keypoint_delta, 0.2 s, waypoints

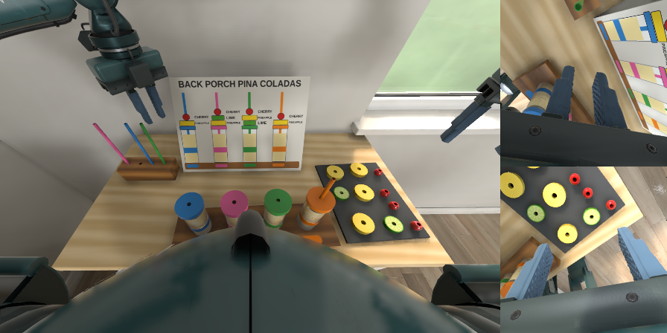R 413 202 230, 0 100 0, 90 0 -43, 72. L -223 218 340, 0 100 -1, 64 1 76, 22. Base. Head 0 50. Camera 472, 0 77 64, 100 0 0

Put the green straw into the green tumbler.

R500500500 L458503516498500504502500501 B500500500
